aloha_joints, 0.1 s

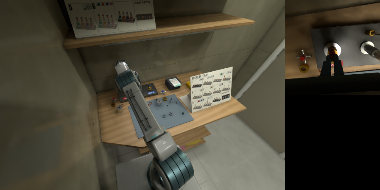R joints -14 65 -22 52 22 66 -5, 746 63 105, 0 0 -100, 0 -100 0, 7. Torso joints 609. Base. Head -17 46. Camera 1 127 772, 67 -20 -72, -29 -96 0
[-0.251, 1.137, -0.387, 0.906, 0.384, 1.156, -0.082, 0.06, 0.609, 0.000, 0.000, 0.000, -0.293, 0.802]

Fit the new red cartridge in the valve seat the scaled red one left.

[-0.251, 1.137, -0.387, 0.909, 0.384, 1.153, -0.083, 0.28, 0.609, 0.000, 0.000, 0.000, -0.293, 0.802]
